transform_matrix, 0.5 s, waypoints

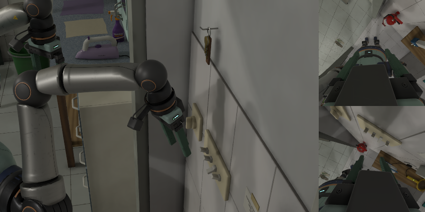R 314 -437 1391, 28 -15 -95, -36 -93 4, 49. L 281 -44 1448, 0 0 -100, 0 -100 0, 80. Camera -375 -845 2044, 69 47 -56, 56 -83 0
right matrix: 0.891 -0.357 0.280 0.314 -0.325 -0.933 -0.152 -0.437 0.316 0.045 -0.948 1.391; gripper: 0.049
left matrix: 1.000 0.000 0.002 0.281 0.000 -1.000 -0.002 -0.044 0.002 0.002 -1.000 1.448; gripper: 0.080

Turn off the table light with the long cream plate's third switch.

right matrix: 0.902 -0.341 0.264 0.312 -0.314 -0.939 -0.139 -0.434 0.296 0.043 -0.954 1.394; gripper: 0.080
